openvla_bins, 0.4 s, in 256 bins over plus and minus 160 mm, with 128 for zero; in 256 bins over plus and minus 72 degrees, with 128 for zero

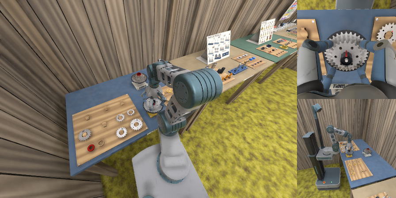R 33 21 729, 0 64 77, -96 -21 18, 103, tips 0 -61 157, 61 0 158, 0 61 158, -61 0 158. Base. Camera 673, 0 -65 -76

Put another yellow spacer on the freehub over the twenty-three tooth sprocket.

157 98 123 128 128 128 100 128 137 128 120 128 128 128 120 128 136 128 128 128 128 128
